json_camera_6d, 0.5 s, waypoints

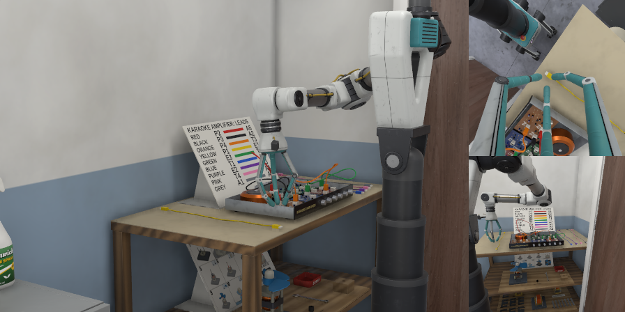R 126 132 1995, 10 99 10, -88 4 47, 24, tips 0 -19 199, 16 9 199, -16 9 200. Base. Camera 1345, 0 -99 -15
{"arm": {"position": [0.126, 0.132, 1.995], "rotation": [-0.465, 0.133, -0.875, -0.879, 0.044, 0.474], "gripper": 0.024, "thumb": [0.000, -0.019, 0.199], "index": [0.016, 0.009, 0.199], "middle": [-0.016, 0.009, 0.200]}, "base": [0.000, 0.000, 0.000]}

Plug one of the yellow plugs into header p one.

{"arm": {"position": [0.123, 0.170, 1.993], "rotation": [-0.484, 0.131, -0.865, -0.869, 0.038, 0.493], "gripper": 0.024, "thumb": [0.000, -0.020, 0.200], "index": [0.016, 0.009, 0.199], "middle": [-0.016, 0.009, 0.200]}, "base": [0.000, 0.000, 0.000]}
